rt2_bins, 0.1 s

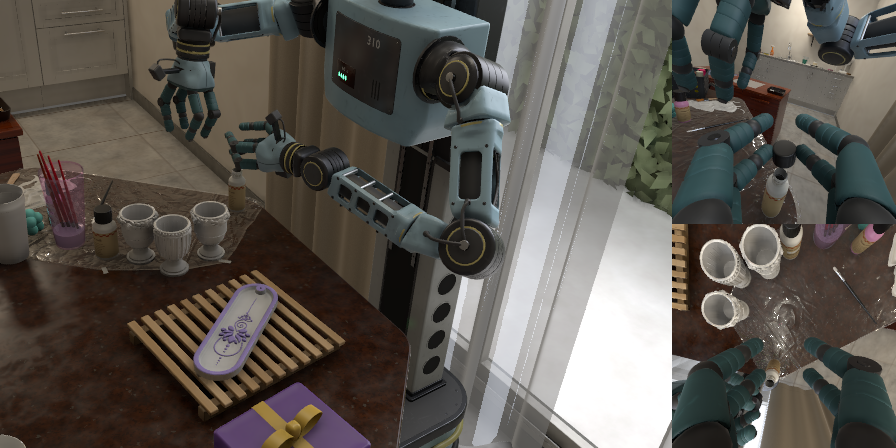R 412 -143 204, 14 6 -99, 27 -96 -2, 40, tips 19 -28 131, 19 28 131, -19 28 131, -19 -28 131. L 315 -115 170, 25 -96 -10, -94 -27 20, 21, tips 19 19 131, 19 -19 131, -19 -18 131, -19 20 131. Camera 942 1022 786, -52 -67 -52, -82 57 8

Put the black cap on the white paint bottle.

0 125 130 126 123 133 126 165 128 128 128 128 128 128 128 128 128 128 128 128 128 125 123 130 120 125 207 128 128 128 128 128 128 128 128 128 128 127 129
